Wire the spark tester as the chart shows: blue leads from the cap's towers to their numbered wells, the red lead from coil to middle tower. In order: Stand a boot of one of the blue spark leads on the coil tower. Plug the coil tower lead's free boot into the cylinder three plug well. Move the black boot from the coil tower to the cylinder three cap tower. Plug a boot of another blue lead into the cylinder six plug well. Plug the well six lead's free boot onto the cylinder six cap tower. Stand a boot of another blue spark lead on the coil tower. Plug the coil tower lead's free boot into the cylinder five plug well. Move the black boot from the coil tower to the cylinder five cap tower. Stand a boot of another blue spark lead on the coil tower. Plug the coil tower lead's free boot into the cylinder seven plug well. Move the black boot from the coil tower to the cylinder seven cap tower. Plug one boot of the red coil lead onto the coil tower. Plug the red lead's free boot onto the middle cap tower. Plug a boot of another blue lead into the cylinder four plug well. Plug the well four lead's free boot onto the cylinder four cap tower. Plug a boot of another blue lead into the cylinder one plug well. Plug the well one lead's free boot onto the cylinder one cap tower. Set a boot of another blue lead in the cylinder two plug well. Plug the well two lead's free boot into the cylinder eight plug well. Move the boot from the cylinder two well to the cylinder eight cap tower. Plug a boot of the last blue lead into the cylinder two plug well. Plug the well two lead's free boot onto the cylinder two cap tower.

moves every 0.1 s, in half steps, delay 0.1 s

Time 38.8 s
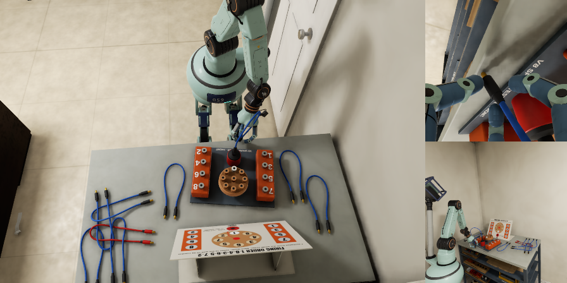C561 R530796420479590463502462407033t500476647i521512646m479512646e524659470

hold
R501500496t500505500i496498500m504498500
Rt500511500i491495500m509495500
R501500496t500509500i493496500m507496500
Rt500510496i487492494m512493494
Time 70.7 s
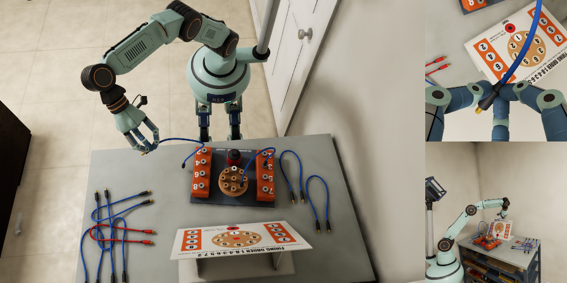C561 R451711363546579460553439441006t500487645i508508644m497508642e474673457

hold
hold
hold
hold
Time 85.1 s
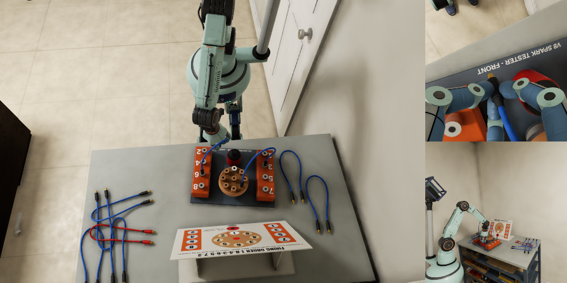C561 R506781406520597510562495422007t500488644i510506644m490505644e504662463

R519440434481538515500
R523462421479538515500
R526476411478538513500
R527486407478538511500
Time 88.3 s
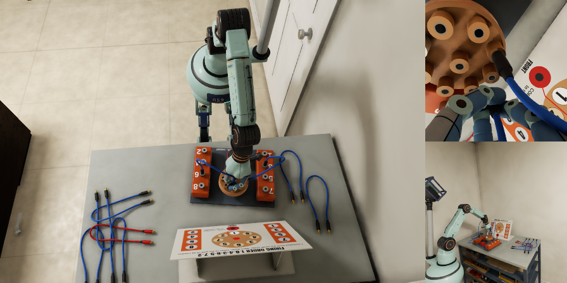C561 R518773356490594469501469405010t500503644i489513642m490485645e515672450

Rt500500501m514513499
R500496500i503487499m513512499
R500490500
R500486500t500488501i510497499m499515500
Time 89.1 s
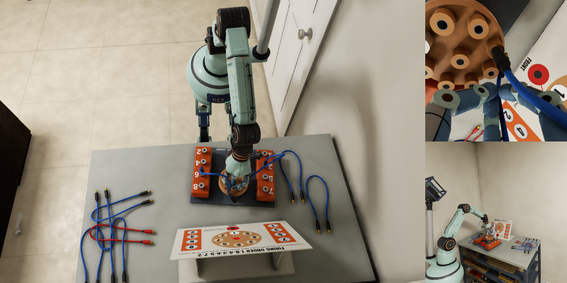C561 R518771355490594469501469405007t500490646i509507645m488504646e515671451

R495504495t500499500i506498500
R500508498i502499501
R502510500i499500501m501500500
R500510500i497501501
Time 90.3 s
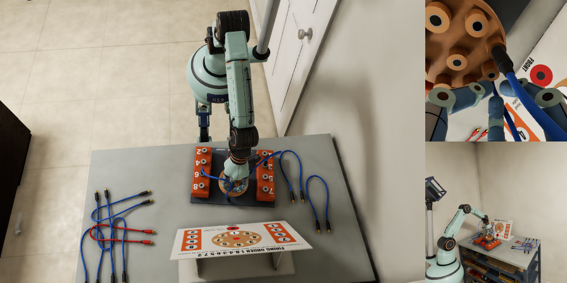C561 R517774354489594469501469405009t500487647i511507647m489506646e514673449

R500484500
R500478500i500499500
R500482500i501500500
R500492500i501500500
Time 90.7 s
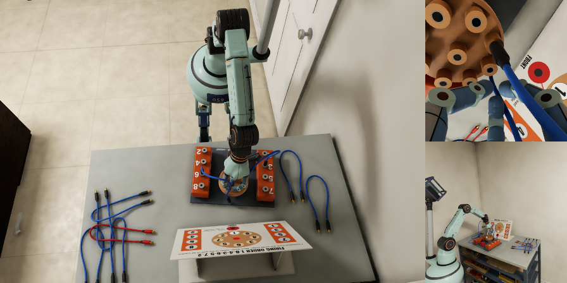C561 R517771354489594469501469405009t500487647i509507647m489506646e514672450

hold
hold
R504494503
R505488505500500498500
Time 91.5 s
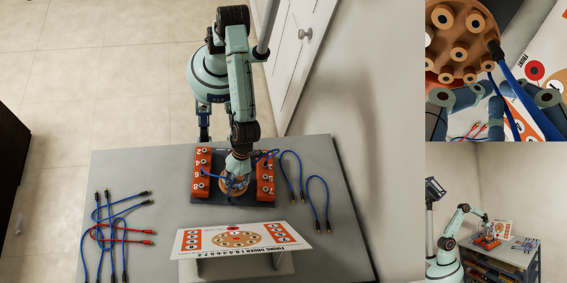C561 R518767355490595469501469405009t500488647i510507647m489506646e514670452

hold
hold
R500500500500492500500
R498500500500484500500
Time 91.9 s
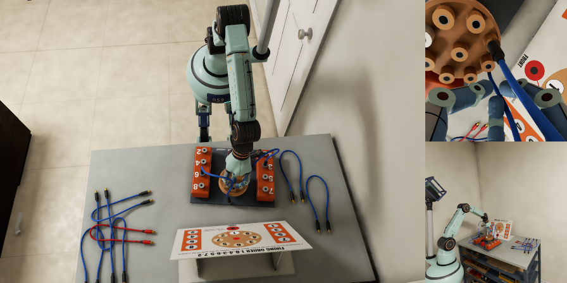C561 R518767355491595469501469405009t500488647i510507647m489506646e514670452

R498500500500482500500
R500500500500484500500
R500498500500490500500
hold
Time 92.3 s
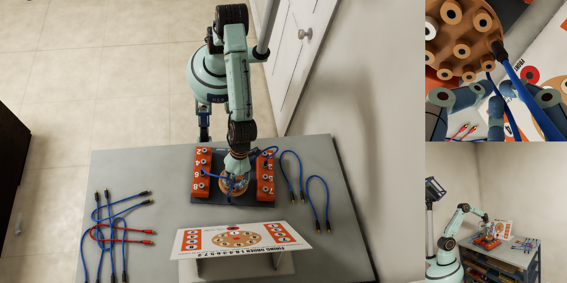C561 R518767355494595468513469406009t500488647i510507647m489506646e513670453

hold
hold
R500500500500492500500
R498500500500484500500
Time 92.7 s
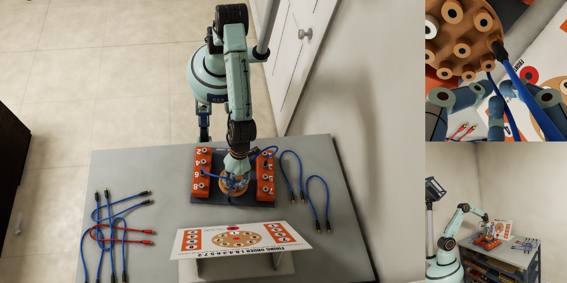C561 R518767355495595468514469406009t500488647i510507647m489506646e513669453

R498500500500482500500
R498500500500484500500
R500500500500490500500
hold
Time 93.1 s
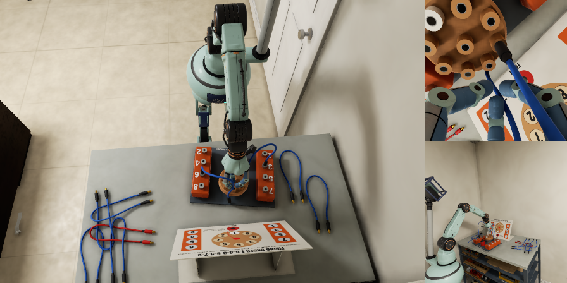C561 R518767355499595468525469408009t500488647i510507647m489506646e512669453

hold
R493504495500494498500t500494500i505503500m495503500
R482510487501486494500t500489500i510505500m490506500
R475514482500480490500t500490500i511505500
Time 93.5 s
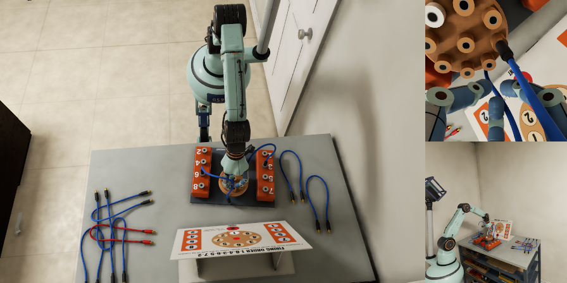C561 R517767355501595468529469409015t500484647i513508647m487507646e512670452

R471516479500478488500i507504500
R473514481500480490500i503502500
R480512485499484492500
R489506492
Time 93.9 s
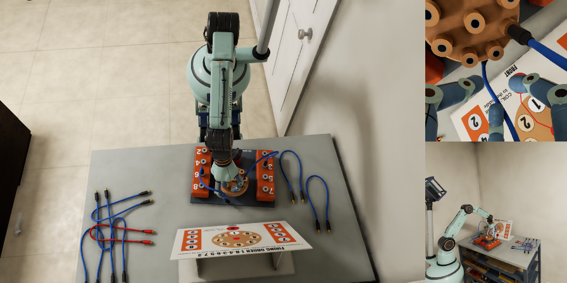C561 R512771350513594469540466415032t500476647i521512647m480512646e507673448

R496502497
hold
hold
hold
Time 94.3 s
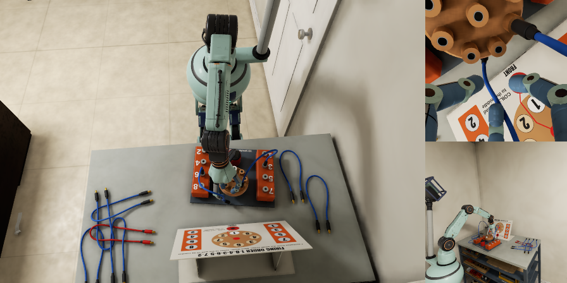C561 R511771350515594469541466416032t500476647i521512647m479512646e506674447

R495504491
R491508482
R486512473
R486514471
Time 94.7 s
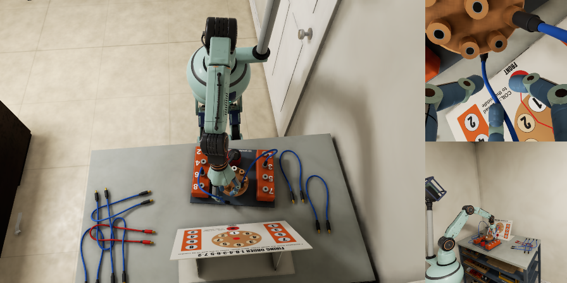C561 R510772347515594469541466416032t500476647i521512647m479512646e505676445

R490518474
R495522481
R498522488
R501520492
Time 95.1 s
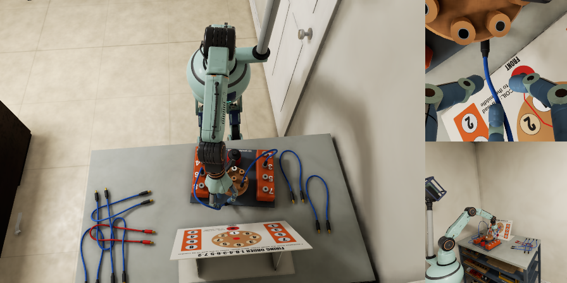C561 R508776342515594469541466416032t500476647i521512647m479512646e504681440

R503510496
Rm500500501
R500500500
hold
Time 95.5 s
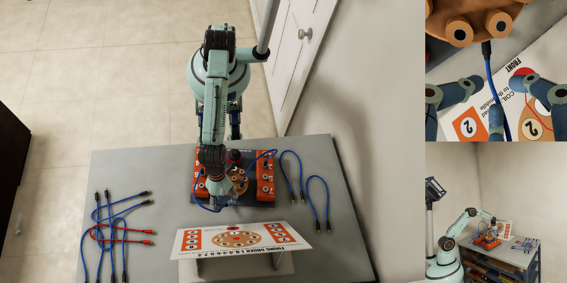C561 R508778341515594469541466416033t500476647i521512647m479512647e504683439

hold
R497506495502506498500t500496500i503502500m497502500
R493510493505512497500m496502499
R489514490507518495500
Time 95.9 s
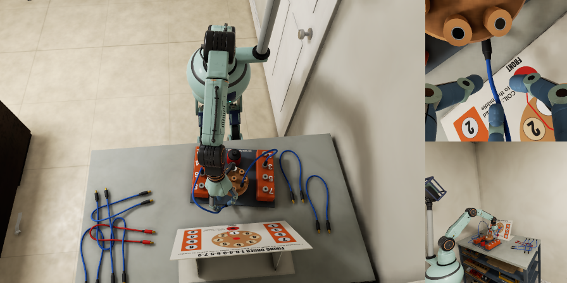C561 R507779341515594470538466414036t500474647i522513647m478513647e504683438

R487516490507522493500m499501500
R489520490507518495500
R495518491505512497500
R499522492502508498500
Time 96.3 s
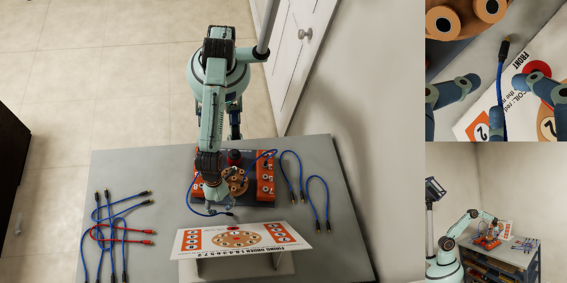C561 R505783339515595473525470408040t500472647i524514647m476514647e503688435

R501522492
R503520494
R503516496
R502508498
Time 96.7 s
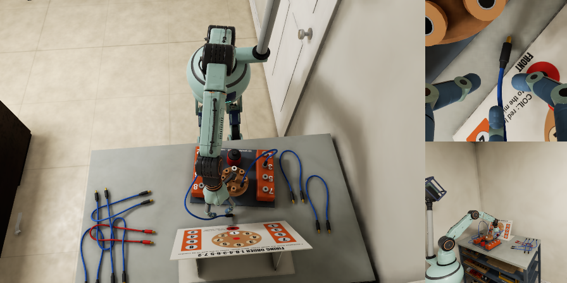C561 R505787337514595473522470407040t500472647i524514647m476514647e503691433

hold
hold
hold
hold
hold
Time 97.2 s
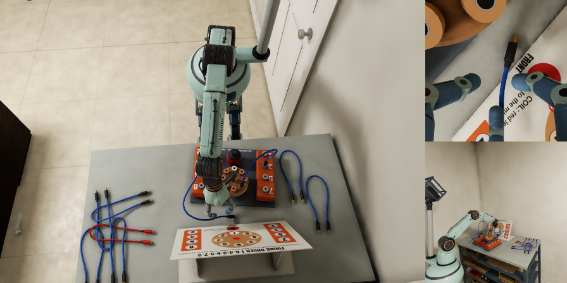C561 R506788337514595473522470407040t500472647i524514647m476514647e503692432

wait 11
R499490496504514499500t500503500i498498500m502498500
R497478493509532495500t500508497i491494496m509494496
R497474493513546494500t500502499i498499499m502499499
R501476494513554494500t500499501i500500501m500501501
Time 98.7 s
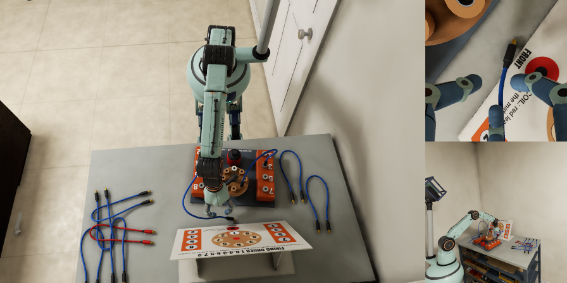C561 R505785336513596474511473404033t500476646i521512646m479512646e503692432

R507484495513558496500i503502502m497502502
R512490498513560496500t500499501
R516496499513560496500
R518498499512560498500
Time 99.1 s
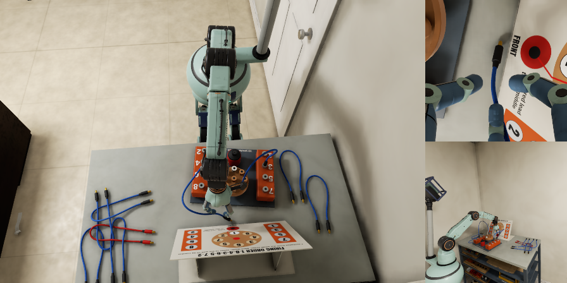C561 R506782336507598480469483406034t500475647i521512647m479512647e505694431

R520502499511560498500
R524504500508562499500
R524508502508562501500
R526510504508558501500
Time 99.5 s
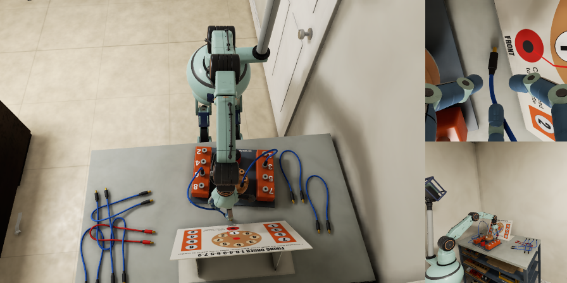C561 R511782336501599487430491429034t500475647i521512647m479512647e509699428

R524510504506550501500
R518506503504542501500
R512504502502524500500
R504502501
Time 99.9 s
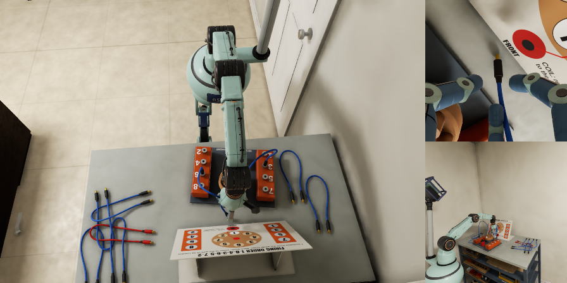C561 R515784337496600492408493461034t500475647i521512647m479512647e513703426

hold
hold
hold
R492504501501508504500
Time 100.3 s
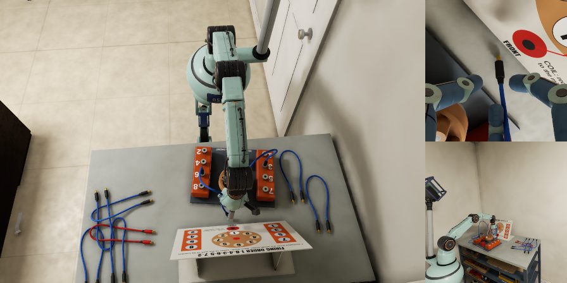C561 R516784337495600493407493464034t500475647i521512647m479512647e513704426

R485508504503518509500
R481512507502526512500
R478514509502528514500
R479516507502524512500
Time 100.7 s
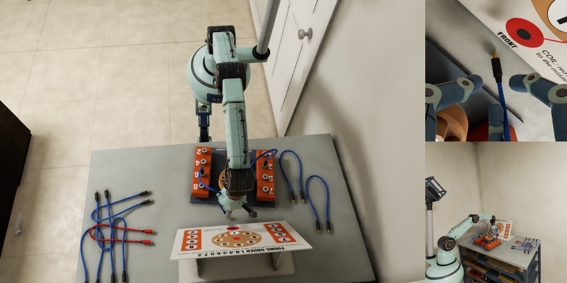C561 R513785338489599495404488475034t500475647i521512647m479512647e514705426

R481518505500518510500
R483520505501510506500
R485518504500504502500
R488516500
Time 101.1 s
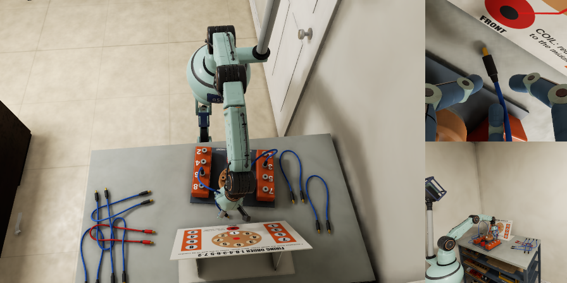C561 R509789339481598498402481488034t500475647i521512647m479512647e514707425

R492512501
R496508501
R498502500
hold
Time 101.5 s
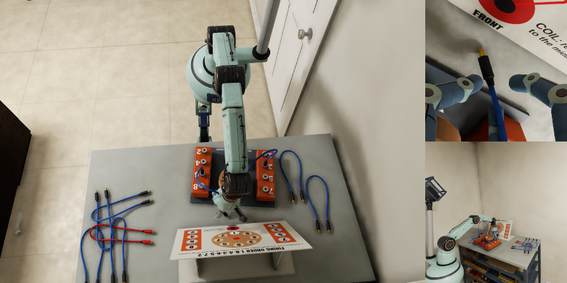C561 R507792339481598498402481489034t500475647i521512647m479512647e513708424

hold
R495508503t500504500i497498500m503498500
R493514507t500504498i496498498m505497498
R495510505t500505500i496498500m504498500
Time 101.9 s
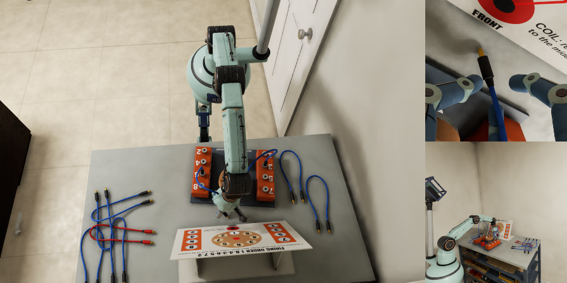C561 R506793340481598498402481489033t500476647i521512647m479512647e513708424

Rt500505500i496498500m504498500
hold
Rt500505500i496498500m504498500
Rt500505500i496498500m504498500
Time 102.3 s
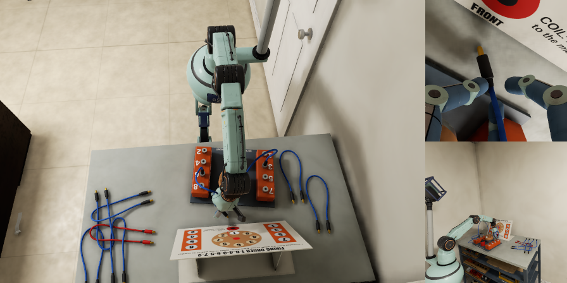C561 R506794340481598498402481489021t500482646i516510646m484509646e512707425

Rt500499500i496498500m504497500
Rt500498500i496498500m504497500
Ri496498500m504497500
Ri496497500m504497500
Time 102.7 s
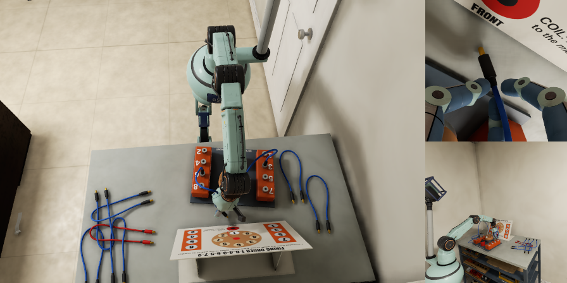C561 R506794340481598498402481489014t500483647i512507646m488507647e512707425

Ri496497500m505497500
Ri496497500m505497500
Ri495497500m506497499
Ri494497499m507497499
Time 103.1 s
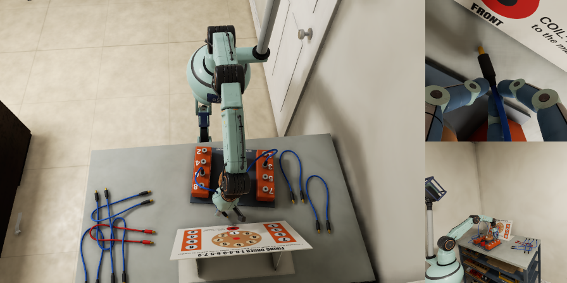C561 R506794340481598498402481489009t500483647i509505647m491504648e512707425

Ri493497499m503499498
Rt500505498i492496495m510495494
Rt500510496i486492491m517492490
Rt500508497i489494493m515494492
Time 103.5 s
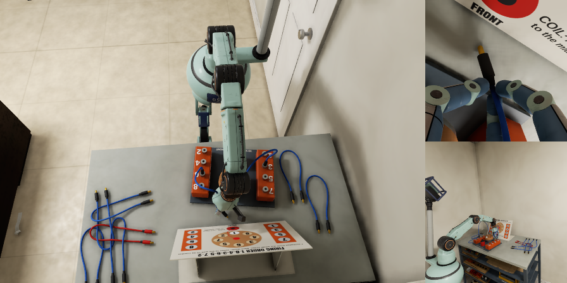C561 R506794340481598498402481489008t500483647i507504648m490503648e512707425

Rt500505498i490496495m512496495
hold
hold
Rt500505498
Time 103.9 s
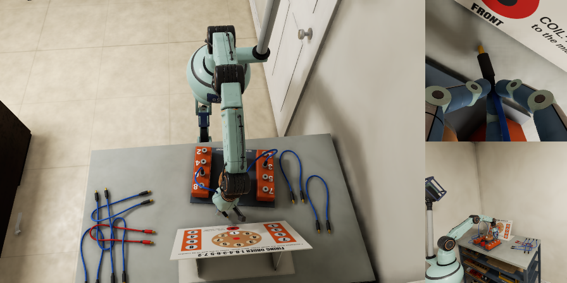C561 R506794340481598498402481489006t500485646i508503648m492502648e512707425

Rm511496494
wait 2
R505492497
R509482493
R511478492
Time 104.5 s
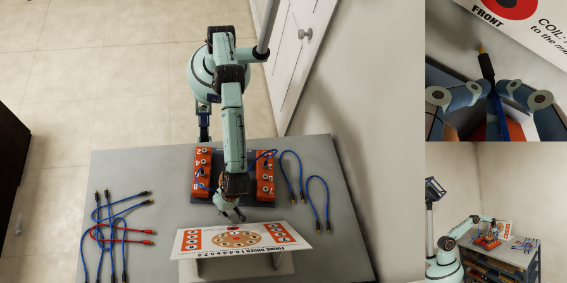C561 R506792340481598498402481489005t500485646i508503648m492502648e513707425

R511478492
R511478492
R511478492
R507486495
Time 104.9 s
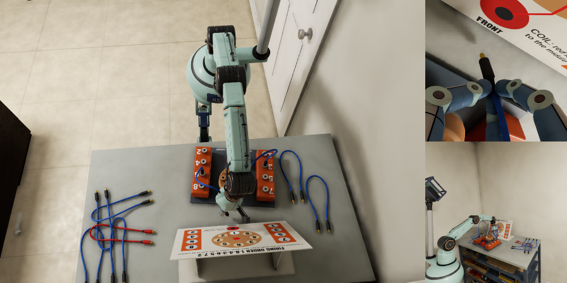C561 R509787338481598498402481489005t500486646i508503648m492502648e514708424

hold
hold
R497508504
R496514510
